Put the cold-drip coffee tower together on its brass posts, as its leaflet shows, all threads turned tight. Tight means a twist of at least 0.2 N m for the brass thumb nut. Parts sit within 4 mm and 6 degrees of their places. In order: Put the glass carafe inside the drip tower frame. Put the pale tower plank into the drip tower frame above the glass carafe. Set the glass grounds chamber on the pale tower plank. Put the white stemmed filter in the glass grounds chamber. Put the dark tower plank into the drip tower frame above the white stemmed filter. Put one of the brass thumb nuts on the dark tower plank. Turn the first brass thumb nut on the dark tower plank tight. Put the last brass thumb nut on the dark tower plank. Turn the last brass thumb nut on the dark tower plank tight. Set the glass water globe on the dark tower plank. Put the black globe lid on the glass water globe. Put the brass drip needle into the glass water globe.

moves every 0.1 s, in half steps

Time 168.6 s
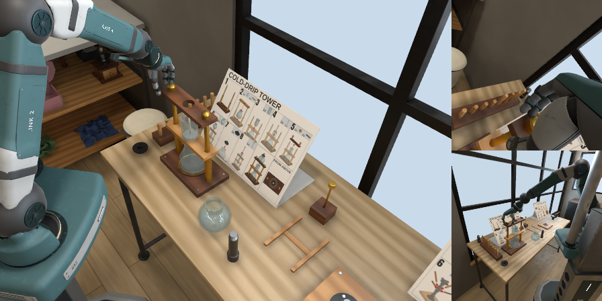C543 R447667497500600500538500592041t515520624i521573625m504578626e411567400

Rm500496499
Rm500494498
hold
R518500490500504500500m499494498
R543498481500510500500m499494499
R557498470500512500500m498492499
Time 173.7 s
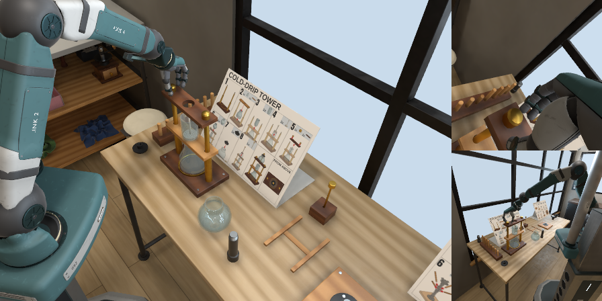C543 R456667498500600500543500590039t515520624i521573625m504574625e415568402

R445500519500490500500
Ri500501500
R492500502500498500500
hold
hold
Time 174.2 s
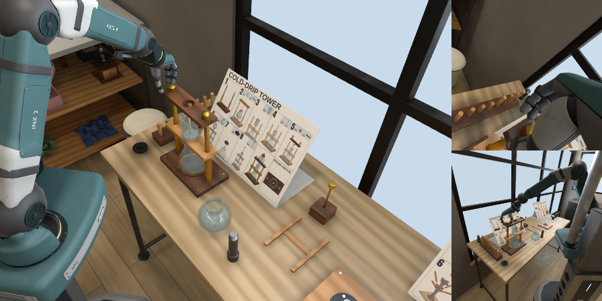C543 R449667501500600500538500592039t515520624i521574625m504574625e412568403

R498498490
R498500480500502500500
R513500475500504500500
R534498475500508500500
R545500472500510500500
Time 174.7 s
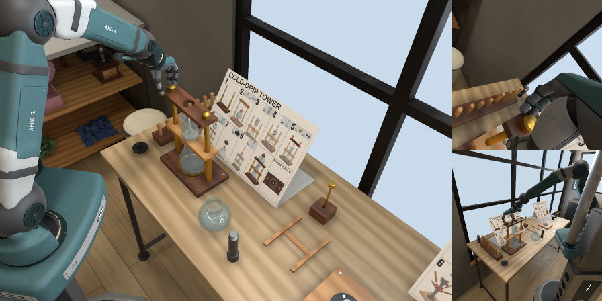C543 R451667497500600500540500591041t515520624i521574625m504577626e413567401

R544502467500510500500
R532500487i499496500m500498499
R516500521
R482500540500494500500i500496500
R444502536500488500500i500499500m500501500
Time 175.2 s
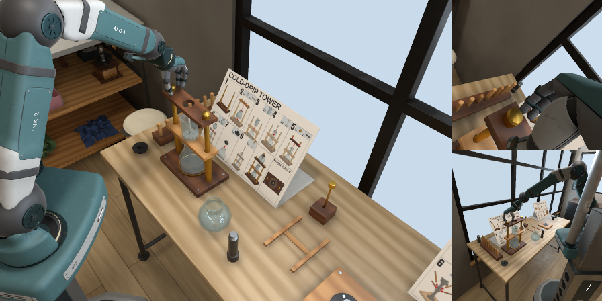C543 R456668498500600500543500590038t515520624i521573625m504573625e415569402

R443498511500488500500
R469498488i500501500
R507500476500502500500
R532500477500508500500
R544500473500510500500m500497500
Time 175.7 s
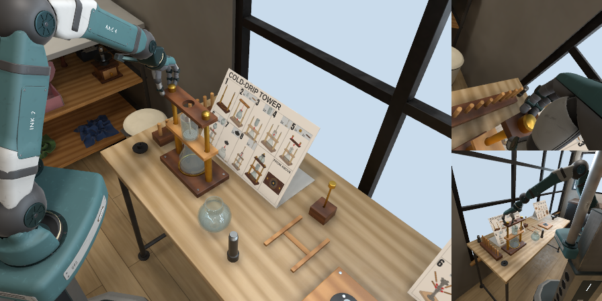C543 R451667497500600500540500591041t515520624i521574625m504577626e413567401

R542500467500512500500
R532500487
R516500521500500500500i499493499
R482500540500492500500i500497500
R444502536498488500500i500499500
